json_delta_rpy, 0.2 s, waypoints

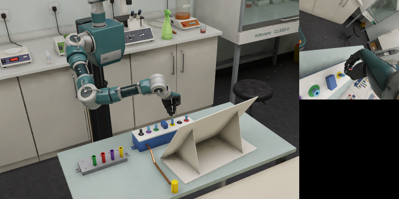R 552 71 125, 20 7 -98, -45 89 -3, 5, tips 15 35 124, 24 55 125, 7 55 125, -10 42 56, -22 42 51. Base. Camera 1572 -827 968, -70 52 -49, 62 79 -4

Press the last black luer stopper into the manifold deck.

{"arm": {"position": {"x": 23.2, "y": 20.9, "z": -9.6}, "rotation": {"roll": 0.1, "pitch": -0.3, "yaw": 0.0}, "grip": 0.00, "thumb": {"thumb_x": 1.0, "thumb_y": 9.9, "thumb_z": -2.9}, "index": {"index_x": -1.4, "index_y": -5.6, "index_z": -2.0}, "middle": {"middle_x": -0.4, "middle_y": -5.0, "middle_z": -2.2}, "ring": {"ring_x": -0.1, "ring_y": -0.3, "ring_z": -0.1}, "little": {"little_x": 0.7, "little_y": -1.0, "little_z": 1.2}}, "base": {"forward": -0.2, "left": 0.2, "turn_left": 0.0}}
